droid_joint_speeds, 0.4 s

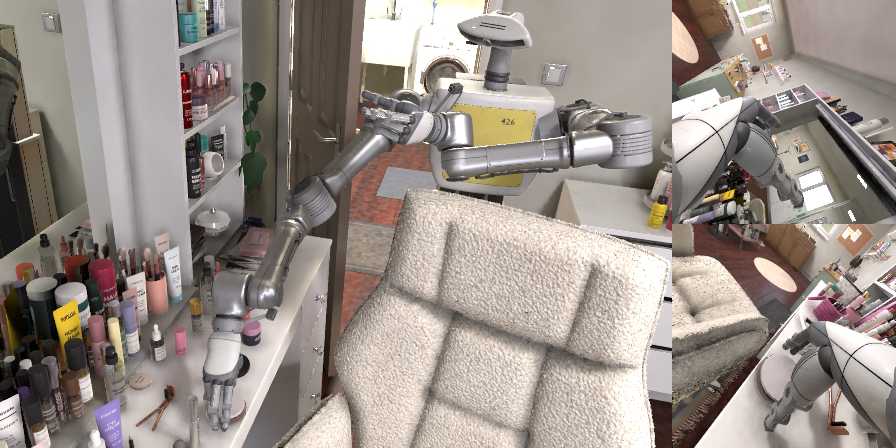R joints 48 40 -34 41 61 -43 -7, 787 -509 28, 2 0 -100, 100 7 2, 104, tips 9 -10 133, 26 112 135, 7 113 135, -11 44 72. L joints 100 24 -87 99 -18 -55 -136, 560 -292 625, 10 -93 34, -100 -8 6, 74, tips 9 10 133, 16 -112 134, 7 -47 81, -11 -44 72. Torso joints 734. Camera 1656 -189 921, -88 -12 -45, -16 98 6

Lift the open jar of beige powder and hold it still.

[0.02, -0.04, 0.00, -0.11, 0.04, 0.05, -0.08, 0.00, 0.000, 0.000, 0.000, 0.000, 0.000, 0.000, 0.000, 0.000, 0.000, 0.000, 0.000, 0.000, 0.00, 0.00, 0.00, 0.00, 0.00, 0.00, 0.00, 0.29, 0.000, 0.000, 0.000, 0.000, 0.000, 0.000, 0.000, 0.000, 0.000, 0.000, 0.000, 0.000, 0.000]
